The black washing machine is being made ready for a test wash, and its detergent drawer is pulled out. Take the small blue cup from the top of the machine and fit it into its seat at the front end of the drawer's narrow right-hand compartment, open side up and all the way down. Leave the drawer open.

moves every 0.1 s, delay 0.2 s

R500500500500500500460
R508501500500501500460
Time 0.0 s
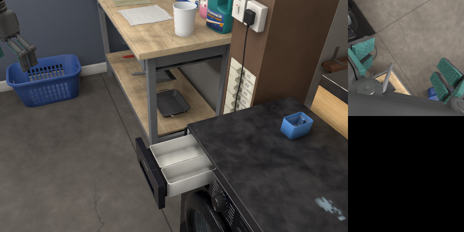C539 R389606439500600500407500537112e436536328

R521504500500501500460
R536507500501502499460
R546509501501503499460
R551509501501503499460e528502493
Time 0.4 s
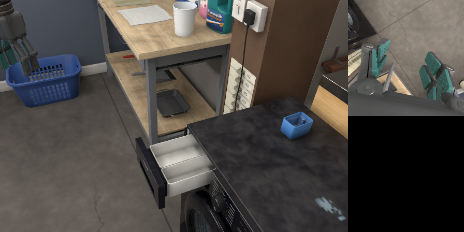C539 R398608439501600501408501539055e440536326

R552509501501504499468e528503493
R553510501501505499500e525503492
R552510501501505498500e523504492
R552510501502505498500
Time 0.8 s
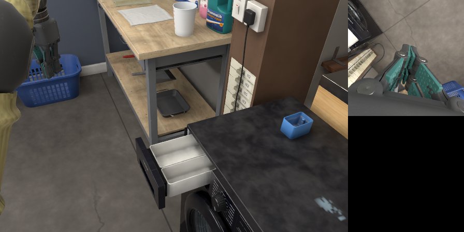C539 R421612439502600502410501544000e452537323

R552510501502505498500
R552509501502505498500
R551510501502505498500e521506494
R552510501502506498500e522507495
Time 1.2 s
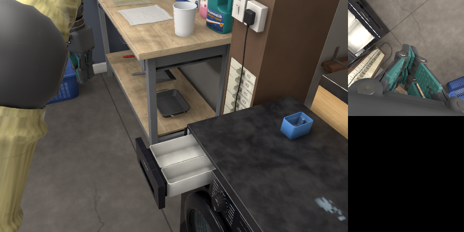C539 R444617440504600504414501551000e461539320

R553510501502506498500e520506495
R552509501502506498500e518506496
R551509501502506498500e518507496
R552510501502507498500e518508497
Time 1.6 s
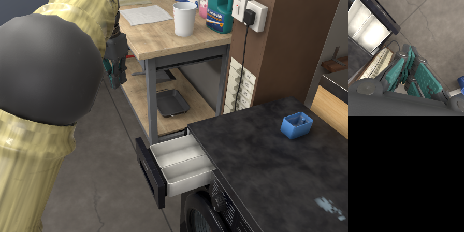C539 R467621440507600507419502558000e470542318

R552510501503507498500
R552510501503506498500
R552509501503506498500
R552509501502507498500e518512500
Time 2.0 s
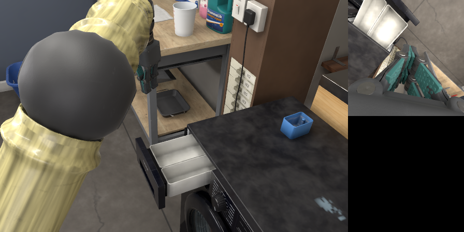C539 R490626441510599509425501566000e478546317

R551510501502507499500
R552510501503506499500
R552509501503506498500
R552509501503506498500
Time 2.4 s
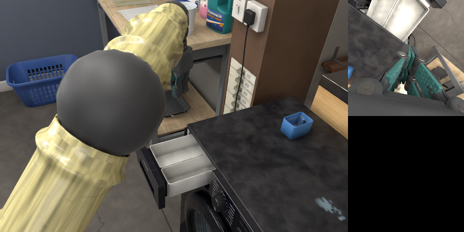C539 R513630441512599512432499573000e487551317

R551510502503506498500e518516503
R552510501503506498500e519518504
R552510501503506499500e517518505
R551509501503506499500e517519507
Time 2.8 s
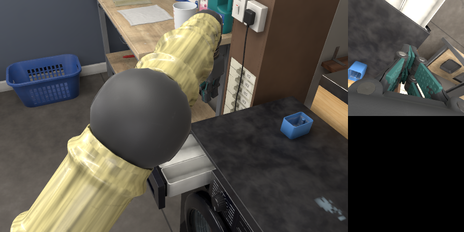C539 R536635442515598514439498579000e494559319

R551509501503506498500e517521507
R552510501503505498500
R552511502503505499500
R551511502503505499500
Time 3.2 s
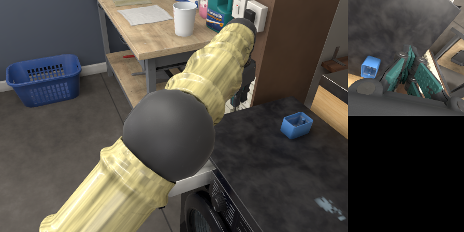C539 R559639442517597517446495584000e502568322

R551512502502504499500
R551512501502504499500
R551513502503504499500
R548512501502504498500
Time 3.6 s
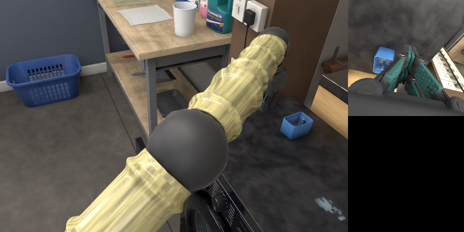C539 R581644443518597518451493587000e508582329

R542511501502503498500
R532508502
R521505501501501499500
R510502502
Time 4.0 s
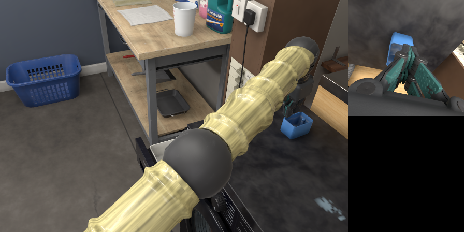C539 R600649443520596520455491589000e512599338

R503500501
hold
hold
hold
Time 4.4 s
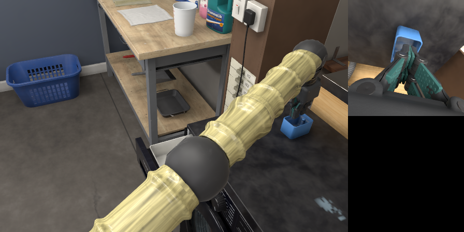C539 R603650443521596520456491589000e512604341

hold
hold
R499498501
hold
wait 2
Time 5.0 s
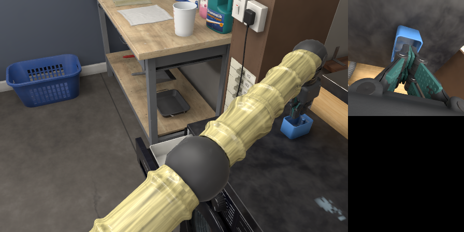C539 R603650444521596520456491589000e512604341

R501501501502500501500
R502504502504499502500
R502508502
R501511502
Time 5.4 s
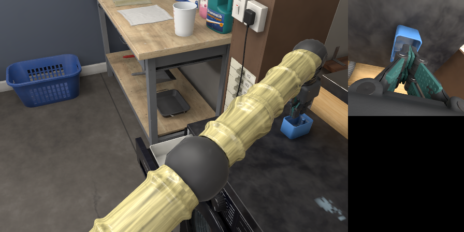C539 R603651444520595522456489589000e513605341

R500516503
R500521502
R501522501
R501519502
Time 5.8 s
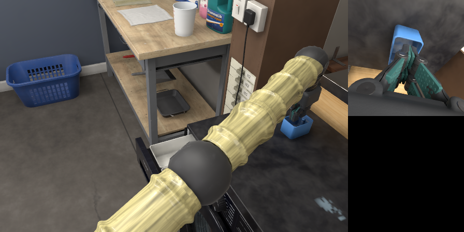C539 R604657445519595524455487588000e514607341

R501513502
R500508501500500500522
hold
hold
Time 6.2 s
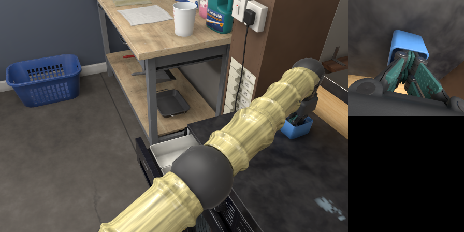C539 R605664446519595524455487588000e514610341

hold
hold
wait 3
R500493500
R500486500
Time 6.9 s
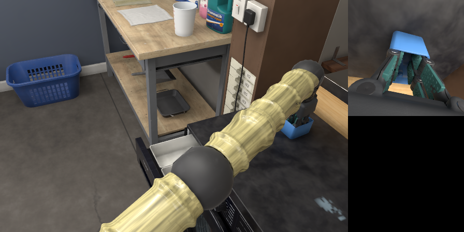C539 R605665446519595524455487588018e515610341

R498479500
R498477500
R499484500
hold
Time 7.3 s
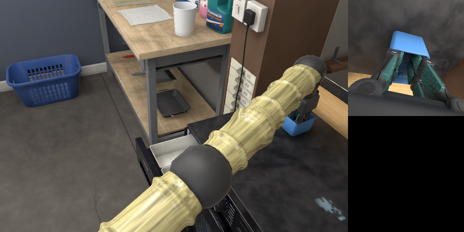C539 R605659446519595524455487588018e513609343

hold
hold
hold
hold
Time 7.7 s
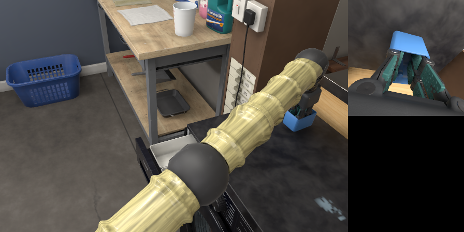C539 R605657446519595524455487588018e513610343

R489498496e505474479
R478497492
R467493487
R459496485499501500500
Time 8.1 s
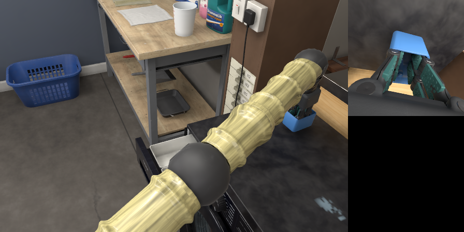C539 R602657445519595523455487588018e514600336

R453499483
R451499481499501501500
R448498480499501501500e490461468
R447498480499501501500
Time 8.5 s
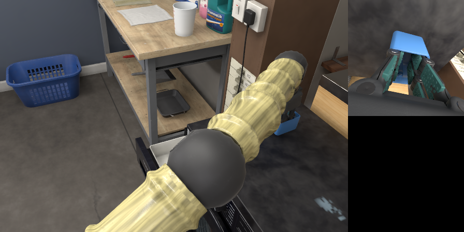C539 R584656438520595523456487589018e512578320

R448499480499501501500
R448499481498502501500
R448499481
R448499481498501501500e480473483
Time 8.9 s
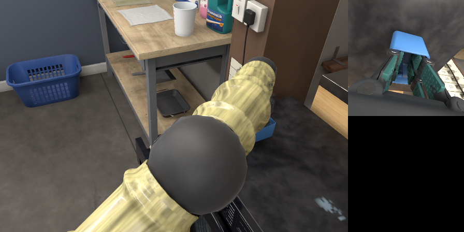C539 R562656429520595522458488590018e505563309

R448499480498501501500e480475484
R448499482e478475487
R447499482499501501500e476476488
R448499481499502501500e474477489
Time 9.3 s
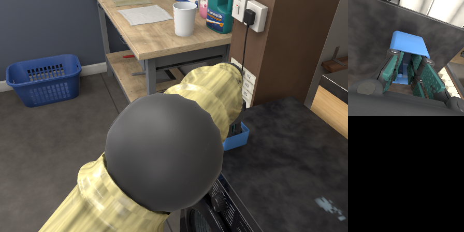C539 R540656420520596520459489591018e495550301

R449501481e474479491
R450506482e475481494
R455514484498500500500e478486499
R469525489
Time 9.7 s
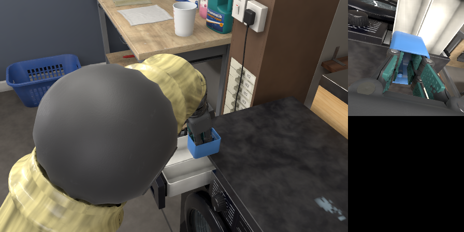C539 R517656411520596520461489592018e483540297

R483531495499500501500
R493526499
R497516500
hold
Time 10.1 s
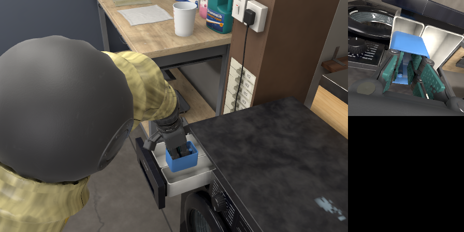C539 R506667407520596518461490592018e478539301

R500501500
hold
hold
hold
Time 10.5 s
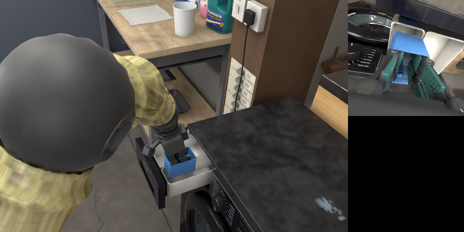C539 R505670407519596518461490592018e479540302

hold
hold
R500500500
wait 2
R500502499501500499500
R500506499
R500509500501500499500
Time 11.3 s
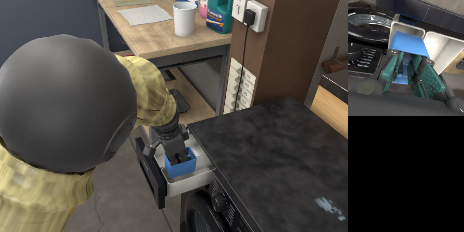C539 R505670407520596519461490592018e478540303

R500513500
R500516500e502505510
R500519500e503506511
R500521500e501506514
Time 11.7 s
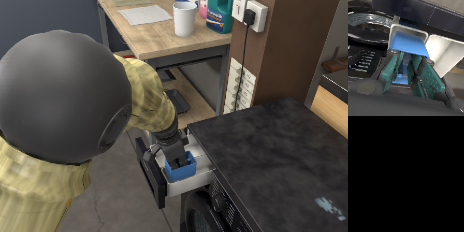C539 R506676407521596520461490592018e478541306

R499522500e499506515
R499519500e498506514
R500517500e499505512
R500512500
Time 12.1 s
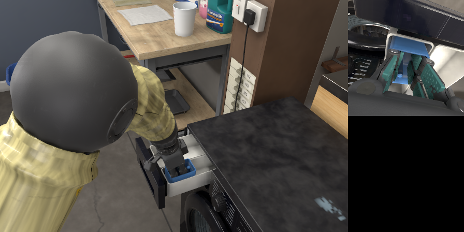C539 R505685407521596520461490592018e478543312

R500508500
hold
R499501500
hold
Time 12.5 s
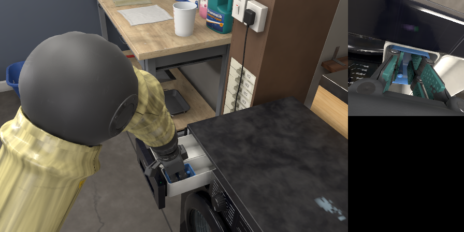C539 R506689407521596520461490592018e478545315

hold
R499501500500500500491
hold
hold
hold
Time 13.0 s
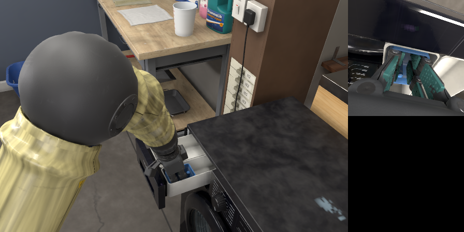C539 R506689407521596520461490592008e478545315

R500495500
R500487500
R500475500
R499463500e502490474
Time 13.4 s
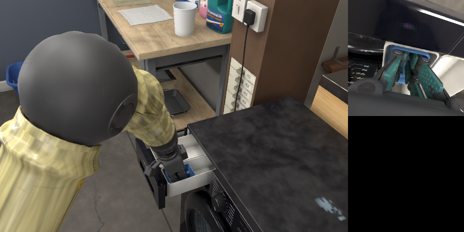C539 R506687407521596520461490592008e477544314

R499455500e503489469
R500451500e501489468
R500451500500500500540e499489471
R500453500500500500540e499491474
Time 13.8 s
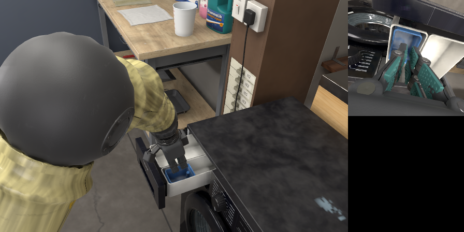C539 R505668407521596520461489592008e478539301

R500462500499500500540e499493480
R499474500499500500540
R500485501500500500540
R500494500500500500540
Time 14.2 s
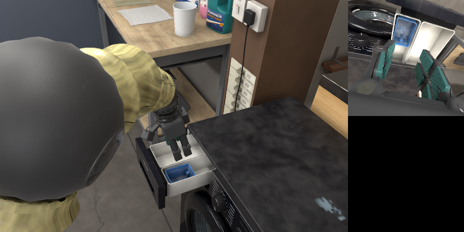C539 R506652407521596520461490592063e477536292

R500499500500500500526
hold
hold
hold
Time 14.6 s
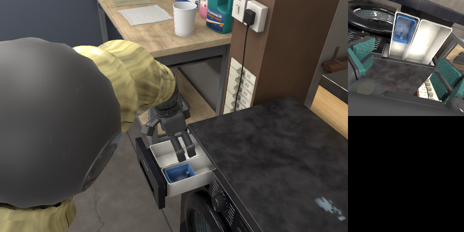C539 R506650407521596520461490592112e477536292

hold
hold
hold
hold
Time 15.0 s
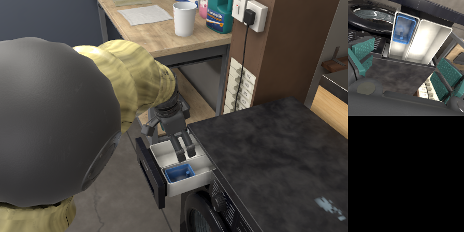C539 R506650407521596520461490592112e477536292

hold
hold
hold
hold
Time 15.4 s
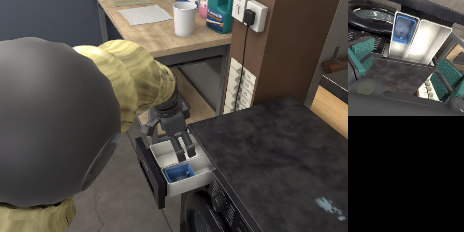C539 R506650407521596520461490592112e477536292

done
